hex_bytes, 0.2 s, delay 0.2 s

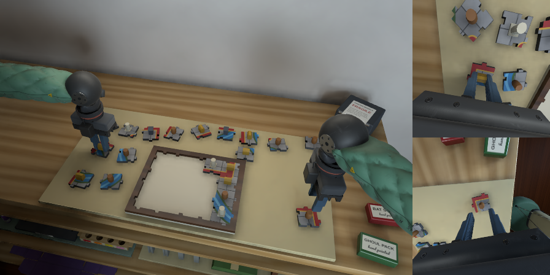R 269 637 440, 0 100 0, -6 0 -100, 34. L -301 697 665, 0 100 0, 95 0 -30, 19. Camera 733, 1 70 71, 100 -2 0

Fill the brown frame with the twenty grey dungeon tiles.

8018067FD800800800B1E7F59126CD8008017F3FFF
